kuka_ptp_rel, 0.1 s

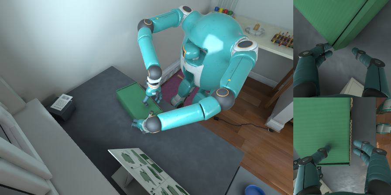R joints 108 19 -93 73 100 -72 -108, 478 76 91, 3 0 -100, -100 -3 -3, 57, tips 0 -37 145, 12 37 147, -12 37 146. L joints 86 46 -84 52 126 -63 -41, 613 164 53, 2 -50 -87, -60 69 -41, 49, tips 0 34 145, 12 -32 146, -12 -33 147. Torso joints 469. Base. Camera 816 551 838, -34 -54 -77, -85 53 1

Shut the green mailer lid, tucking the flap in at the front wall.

R: PTP_REL {A1 0.82, A2 0.58, A3 0.80, A4 0.40, A5 0.54, A6 -1.06, A7 -0.02}
R: GRIP(57.6)
L: GRIP(49.8)
